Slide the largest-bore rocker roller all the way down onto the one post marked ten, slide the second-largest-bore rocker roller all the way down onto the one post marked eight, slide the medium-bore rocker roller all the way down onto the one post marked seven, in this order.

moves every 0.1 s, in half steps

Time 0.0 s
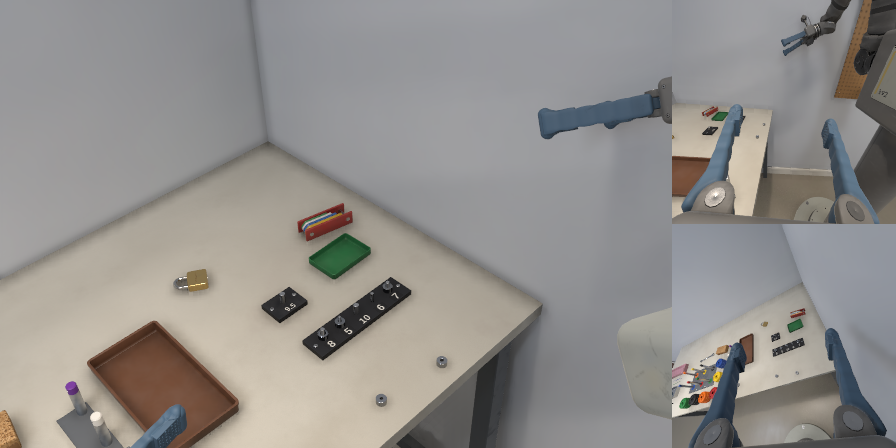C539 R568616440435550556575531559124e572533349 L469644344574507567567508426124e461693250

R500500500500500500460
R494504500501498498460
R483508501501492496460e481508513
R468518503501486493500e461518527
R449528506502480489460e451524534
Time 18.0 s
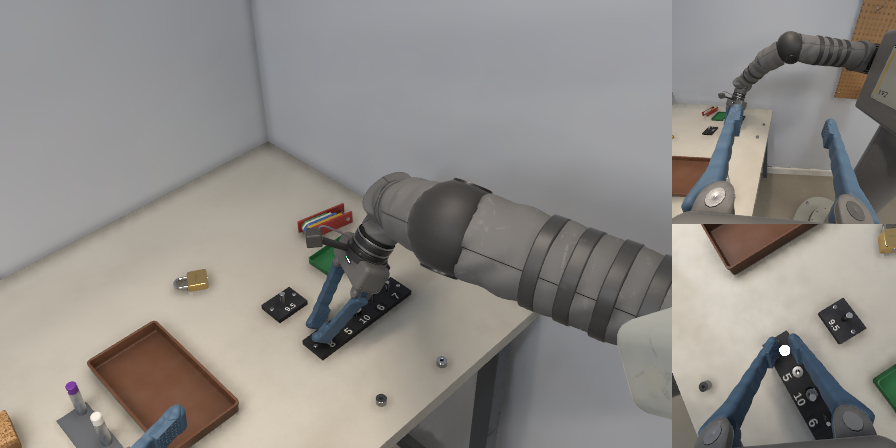C539 R482718449450585482466500594015e526617392 L469644344574507567567508426124e461693250

hold
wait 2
R500502500500500500510
R500502500500500500508
hold
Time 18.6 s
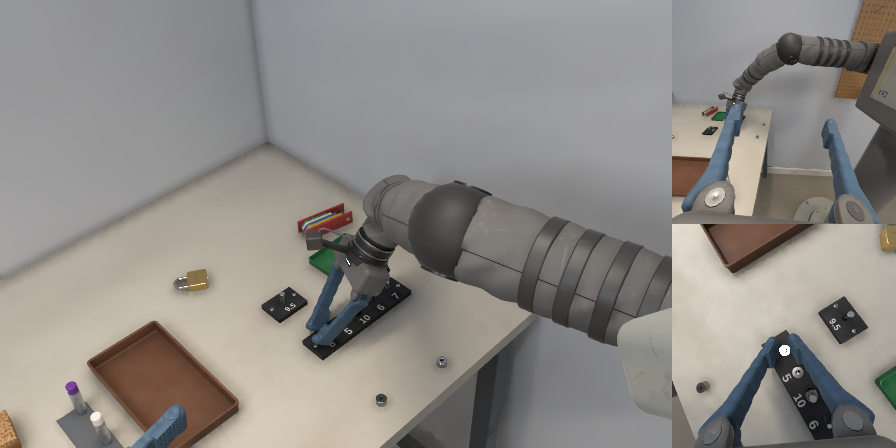C539 R482719449450585482466500594015e526618392 L469644344574507567567508426124e461693250

hold
R501502498
R500492500
R500482500
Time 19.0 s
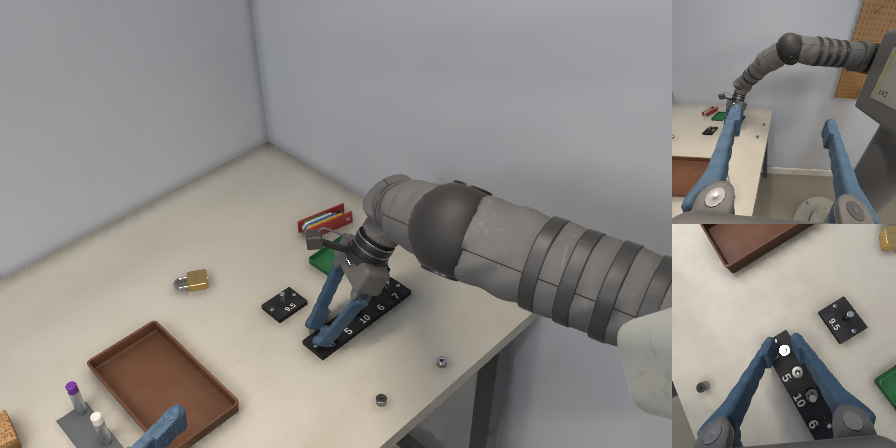C539 R483719449450585482466500594023e526617392 L469644344574507567567508426124e461693250

R500464500
R502452501
R514454512500508500500
R526462525500516500500
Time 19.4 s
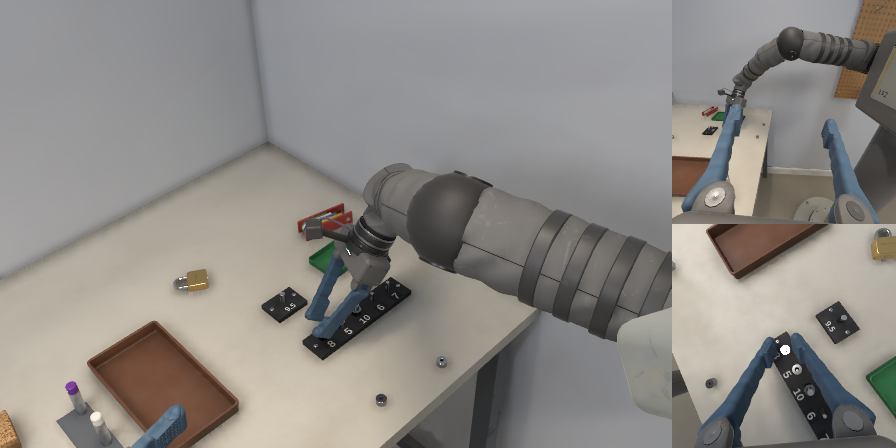C539 R483714449450585482466500594023e525613391 L469644344574507567567508426124e461693250

R538482536498524499500
R539498540500526500500
R530510532500520500500
R518514519
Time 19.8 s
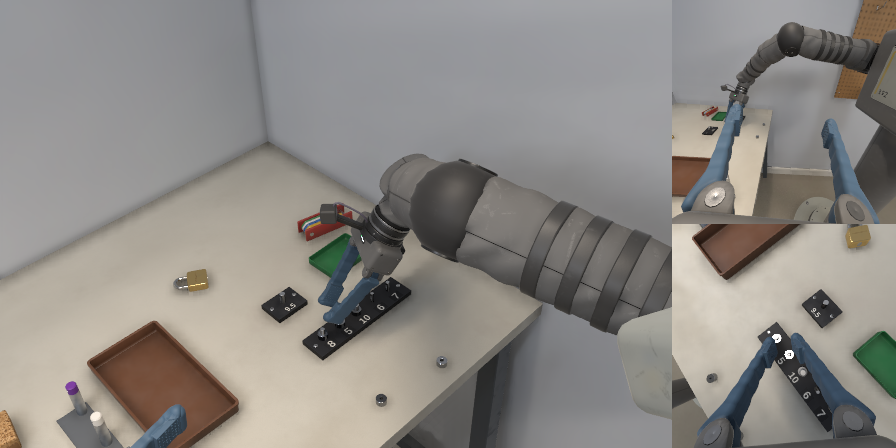C539 R488711455448585489478500598023e526611392 L469644344574507567567508426124e461693250

hold
R503506503
hold
hold
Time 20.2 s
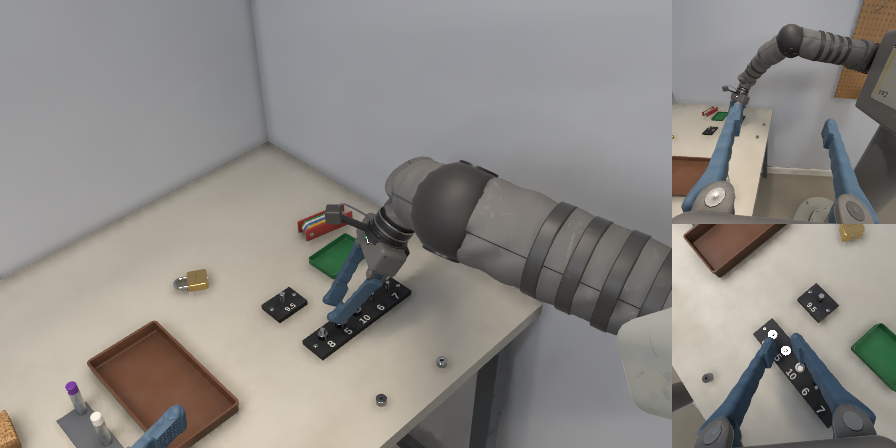C539 R489712456448585490481500598023e527612392 L469644344574507567567508426124e461693250

hold
R500514500
R500526500
R500536500
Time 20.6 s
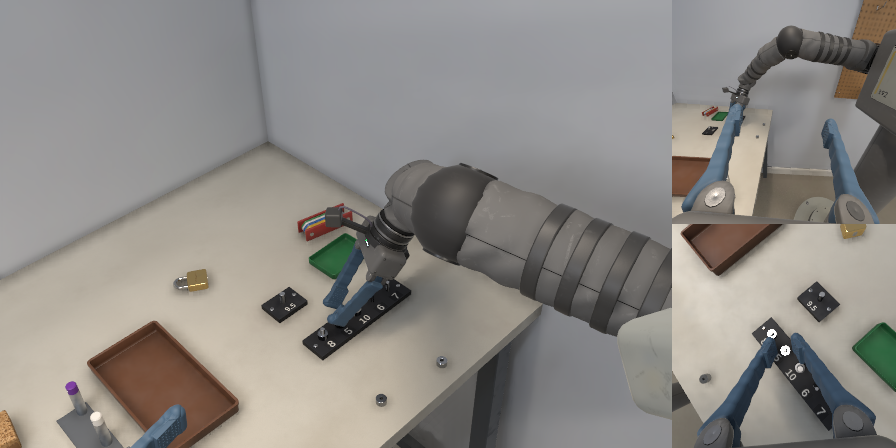C539 R489714456448585490480500598023e527613393 L469644344574507567567508426124e461693250

R500536500
R500528500
R500518500
hold
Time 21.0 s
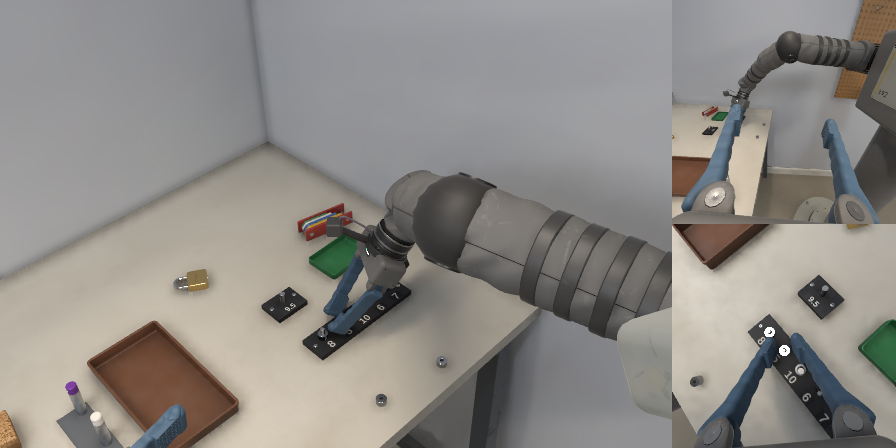C539 R489719456448585490480500598023e527616394 L469644344574507567567508426124e461693250

R500506500
hold
R500502500500500500477
hold
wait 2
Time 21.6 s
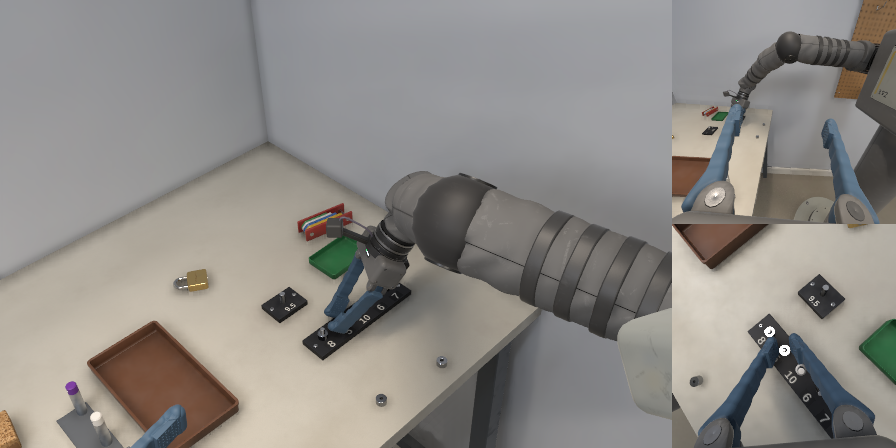C539 R489719456448585490480500598016e527617394 L469644344574507567567508426124e461693250

R500502500
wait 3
R500494500
R500484500
R500472500
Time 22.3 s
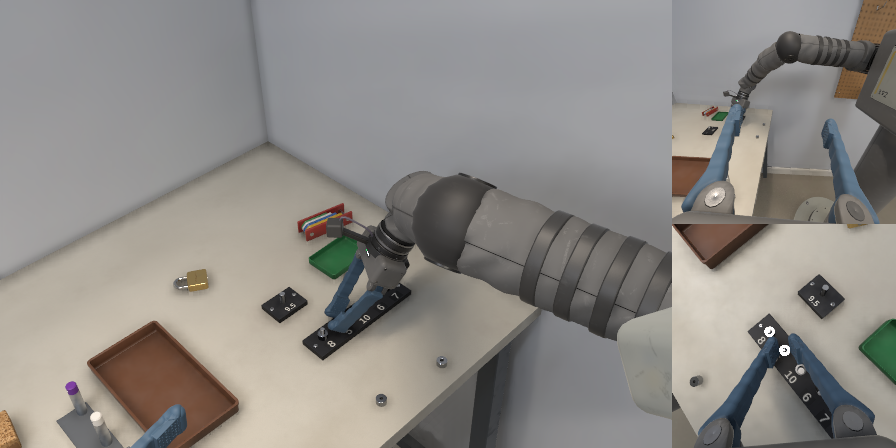C539 R489719456448585490481500598015e527616394 L469644344574507567567508426124e461693250

R500464500
R500464500
R502466501
R511474509498506499500
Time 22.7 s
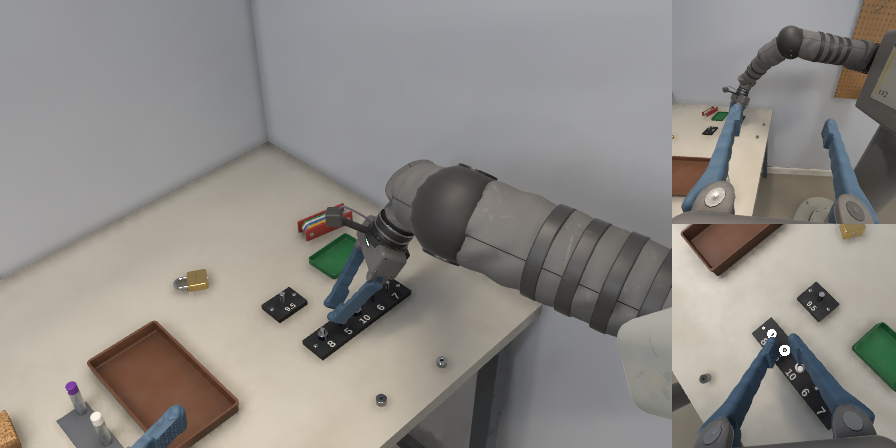C539 R489713456448585490481500598015e526612392 L469644344574507567567508426124e461693250

R521480521498514499500
R536486537500526500500e511478512
R551488551500536500500
R562494560500542500500
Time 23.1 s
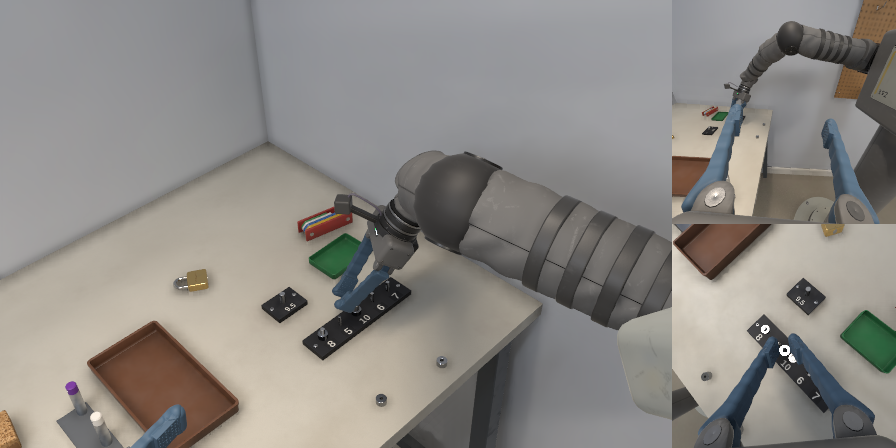C539 R494711460447585495491500600015e528609394 L469644344574507567567508426124e461693250

R566496564500544500500
R568502568500546500500
R567506567500546500500
R559510557501540498500
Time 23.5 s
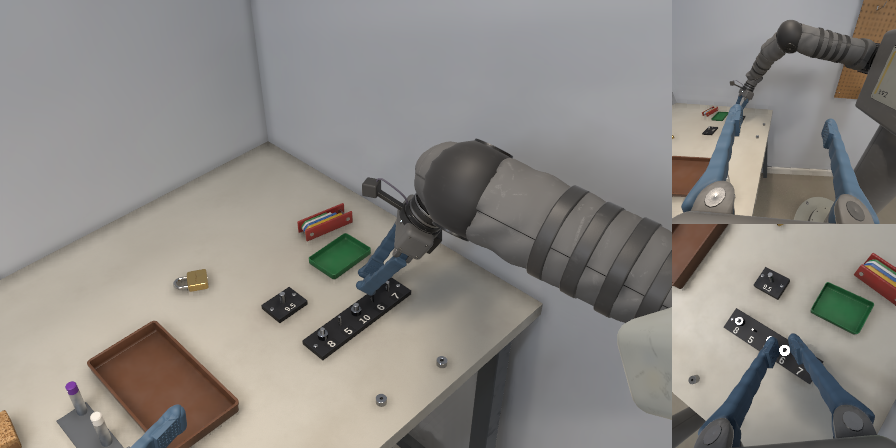C539 R504710470447585508515501599015e530608397 L469644344574507567567508426124e461693250

R547512544501532498500
R529512528
R517514515
hold
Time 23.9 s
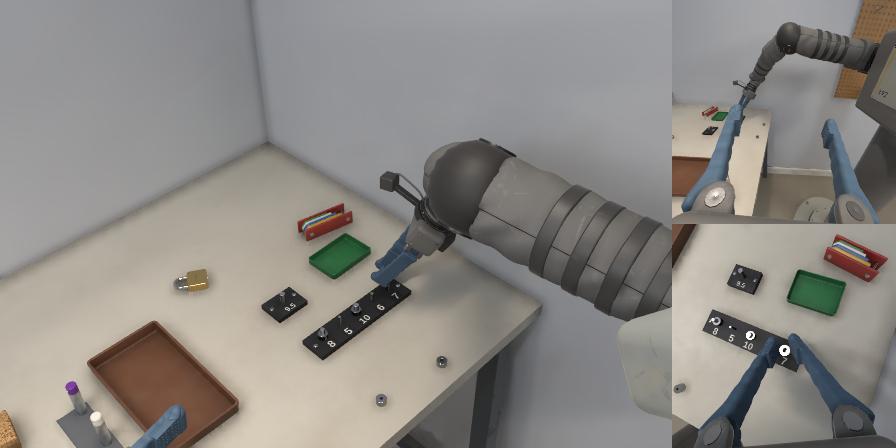C539 R510712476449585515528500596015e531609398 L469644344574507567567508426124e461693250

R503506503500502500500
hold
hold
hold
R500504500
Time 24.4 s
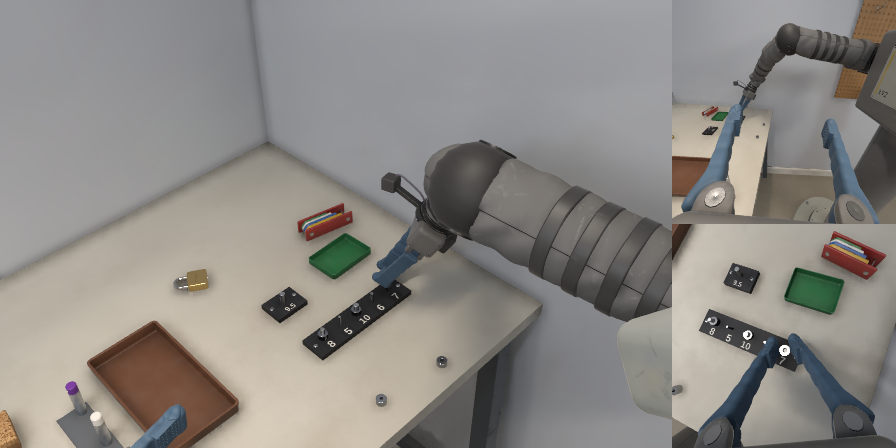C539 R510713476450585515529500596015e531610399 L469644344574507567567508426124e461693250

R500508500
R500512500
R500512500
hold
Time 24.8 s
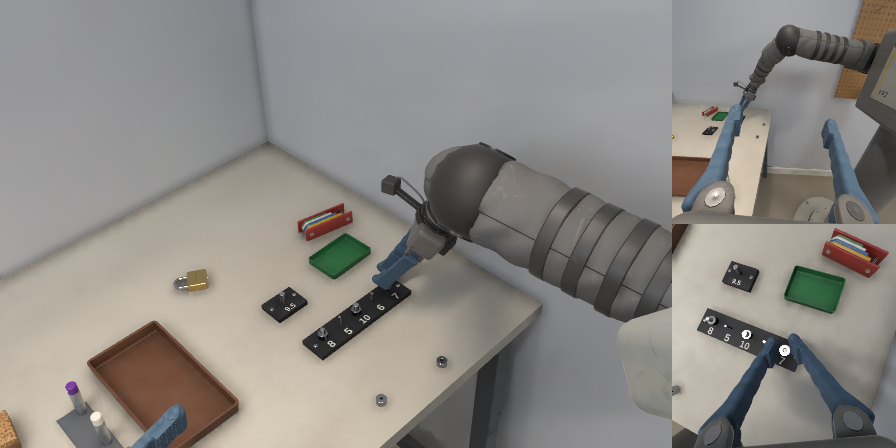C539 R510714476450585515529500596015e532611399 L469644344574507567567508426124e461693250

R500504500
R500502500
hold
hold
R500508500
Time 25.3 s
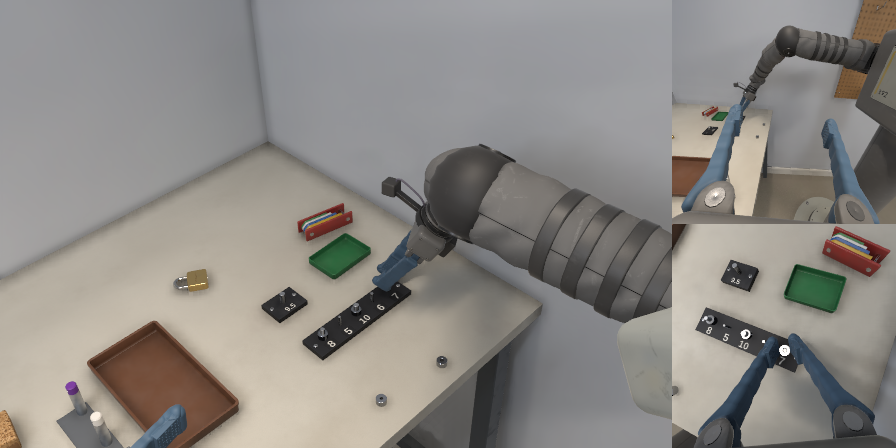C539 R510715476450585515529500596015e532611399 L469644344574507567567508426124e461693250

R500516500
R500522500
R500522500
R500518500
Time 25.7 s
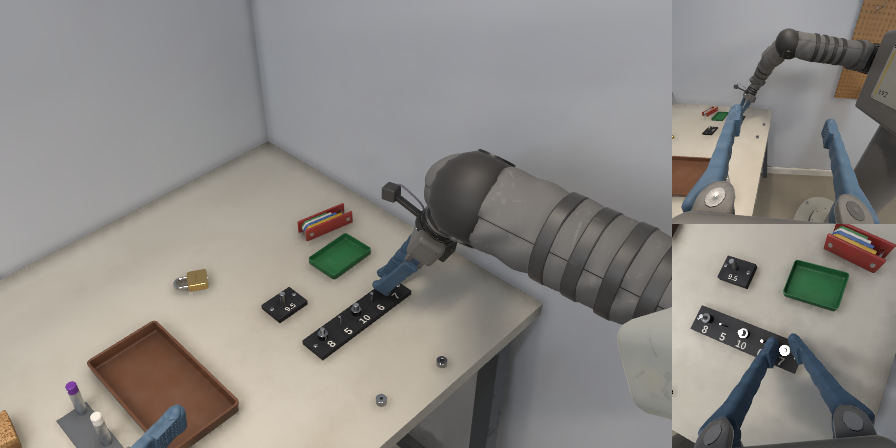C539 R510718476450585515529500596015e532613400 L469644344574507567567508426124e461693250

R500514500
hold
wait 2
R500502500500500500510
R500502500500500500508
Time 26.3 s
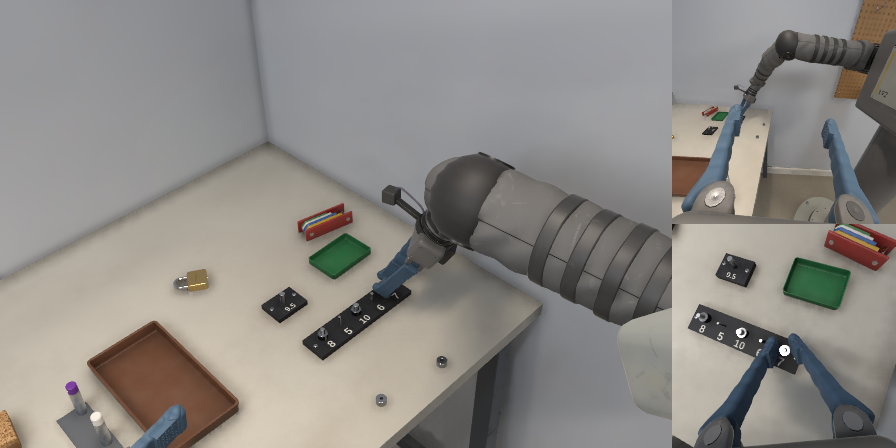C539 R510719476449585515529500596015e532614400 L469644344574507567567508426124e461693250

hold
hold
hold
hold
R498498499
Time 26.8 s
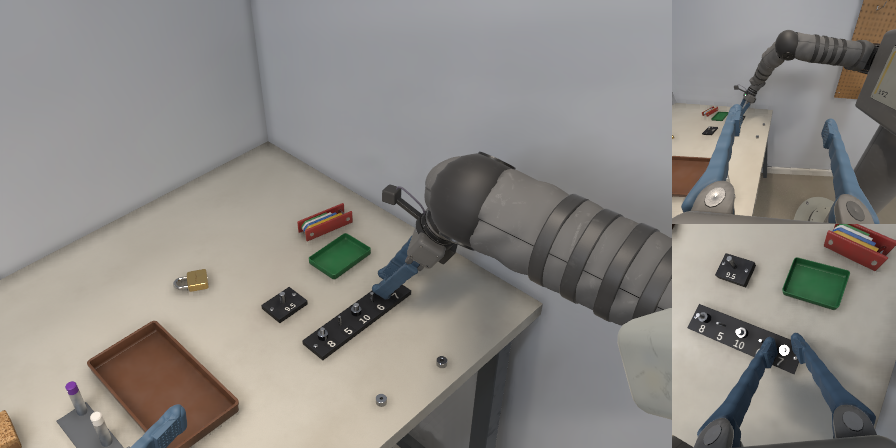C539 R510719476450585515529500596023e532614400 L469644344574507567567508426124e461693250

R498488499
R498474499
R500458500
R504442495500500500527
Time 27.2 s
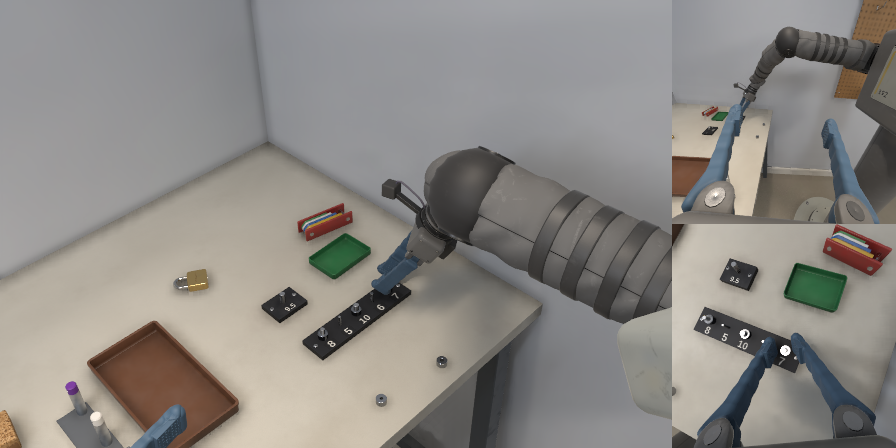C539 R510715476449585515529500596023e532612399 L469644344574507567567508426124e461693250

R509426487
R516416479
R519412472
R521420470
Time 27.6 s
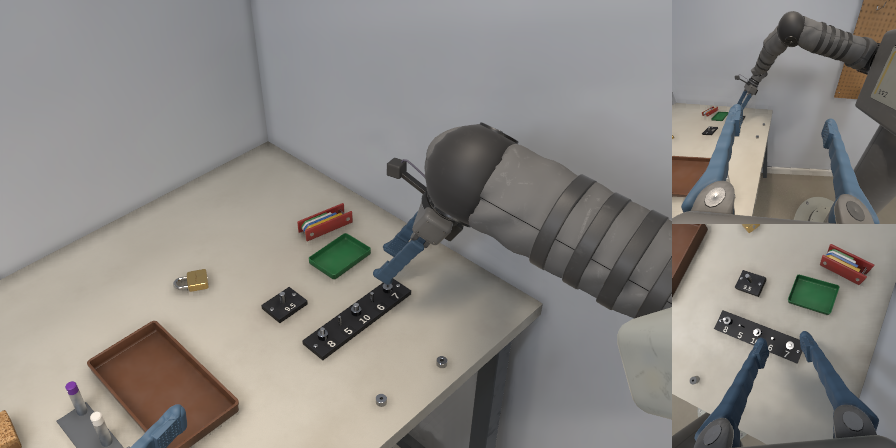C539 R512703473449585516529500596050e530603396 L469644344574507567567508426124e461693250

R518432473
R513452479
hold
hold
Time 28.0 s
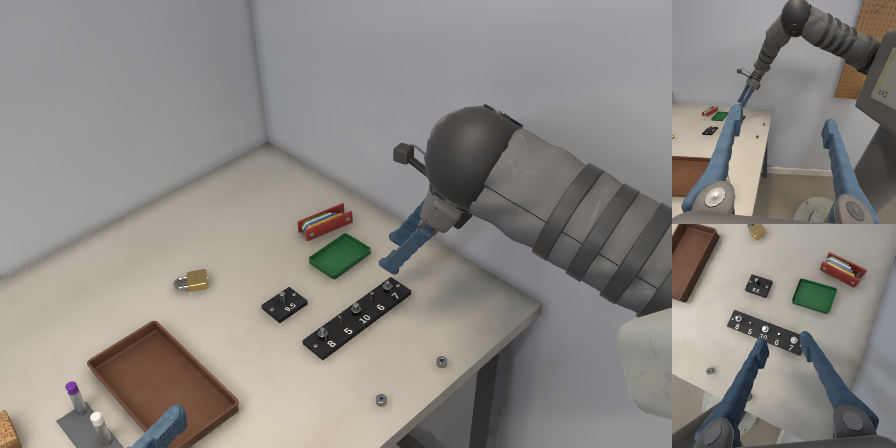C539 R514695470450585516529500596050e529595392 L469644344574507567567508426124e461693250

hold
hold
hold
hold
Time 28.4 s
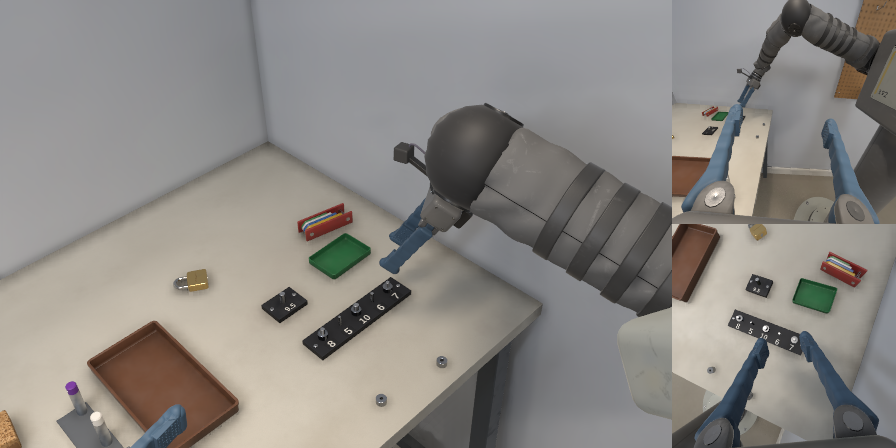C539 R515695470450585515529500596050e530595392 L469644344574507567567508426124e461693250

hold
hold
hold
hold
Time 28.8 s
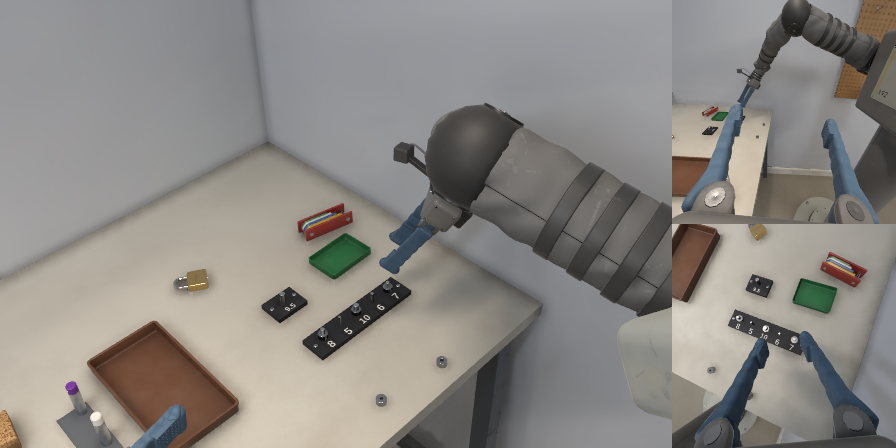C539 R515695470450585515529500596050e530595392 L469644344574507567567508426124e461693250

done
